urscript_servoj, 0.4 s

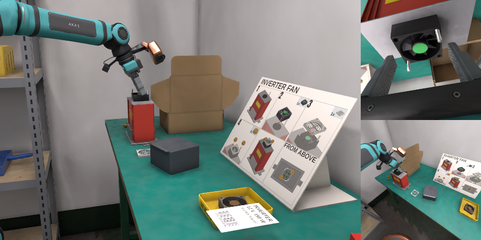R joints -4 -3 101 -15 62 38, 703 -4 196, 35 -20 -91, 49 87 0, 76. Camera -136 -1016 411, 70 67 -25, 69 -72 0
servoj([-0.0725, -0.0545, 1.7687, -0.2583, 1.0852, 0.6718])
rq_move(78)

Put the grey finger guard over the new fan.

servoj([-0.0444, -0.2090, 1.8701, -0.3311, 1.0341, 0.6777])
rq_move(52)
